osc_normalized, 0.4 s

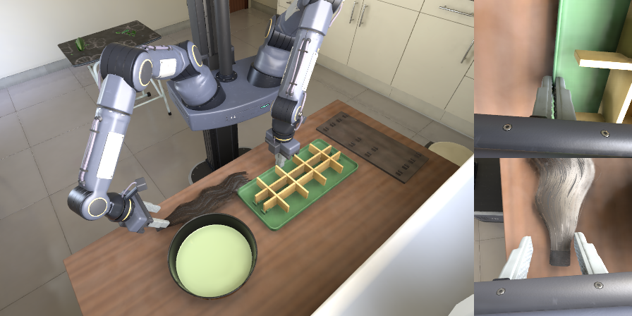R 433 -451 41, -8 57 -82, 99 12 -2, 50. L 414 -25 19, 0 -1 -100, 99 16 0, 3. Base. Camera 946 -443 748, -62 30 -72, 47 88 -4

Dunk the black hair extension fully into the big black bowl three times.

[0.016, 0.144, 0.298, -0.218, -0.031, -0.001, 0.09, 0.000, 0.000, 0.000, 0.000, 0.000, 0.000, 1.00, 0.000, 0.000, 0.000]
